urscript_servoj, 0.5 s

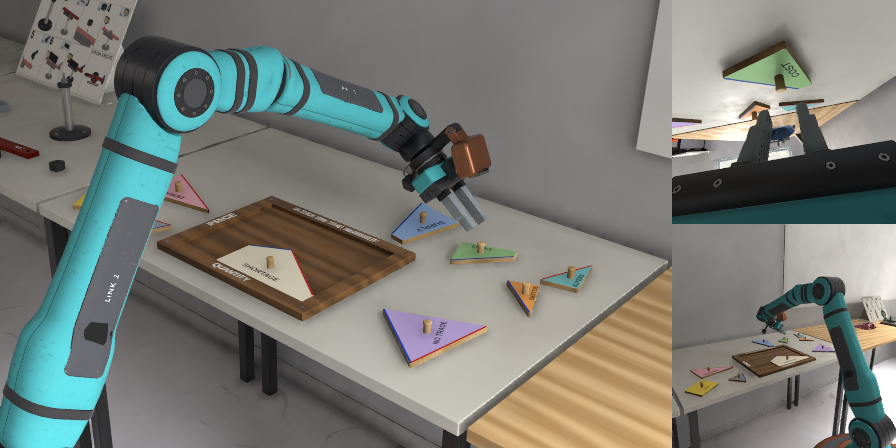R joints -15 24 90 -53 70 106, 900 45 69, 26 -71 -66, 94 34 0, 30. Base. Camera -124 -1105 776, 48 76 -43, 85 -53 1
servoj([-0.2531, 0.4224, 1.5692, -0.9199, 1.2251, 1.8446])
rq_move(186)
set_base([0.000, 0.000, 0.0000])

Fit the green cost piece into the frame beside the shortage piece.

servoj([-0.2342, 0.4495, 1.5945, -0.9383, 1.1874, 1.8829])
set_base([0.000, 0.000, 0.0001])
